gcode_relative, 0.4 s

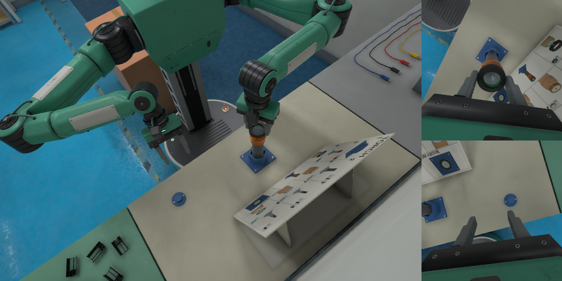R 498 -265 183, 42 -1 -91, -4 -100 -1, 61. L 573 -11 195, 0 0 -100, 87 49 0, 54. Base. Camera 946 -290 868, -52 17 -84, 51 85 -15

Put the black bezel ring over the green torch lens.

T2 G91 G1 X0.6 Y-0.4 Z-0.1 A0.0 B0.0 C0.0 S69.3
